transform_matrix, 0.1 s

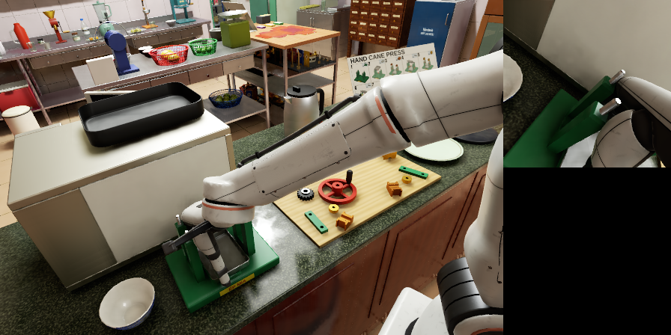R 563 150 50, 0 -1 -100, 96 -27 0, 136, tips 21 -16 175, 30 147 177, 5 148 178, -18 148 173, -39 145 147. Base. Camera 124 413 626, 58 -59 -56, -75 -66 -9
matrix: 0.267 0.964 0.000 0.563 0.964 -0.267 -0.006 0.150 -0.005 0.002 -1.000 0.050; gripper: 0.136; thumb: 0.021 -0.016 0.175; index: 0.030 0.147 0.177; middle: 0.005 0.148 0.178; ring: -0.018 0.148 0.173; little: -0.039 0.145 0.147
base: 0.000 0.000 0.000

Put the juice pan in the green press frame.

matrix: 0.270 0.963 -0.004 0.563 0.963 -0.270 -0.018 0.151 -0.018 0.001 -1.000 0.054; thumb: 0.021 -0.012 0.176; index: 0.030 0.144 0.177; middle: 0.006 0.147 0.178; ring: -0.018 0.147 0.173; little: -0.039 0.144 0.148
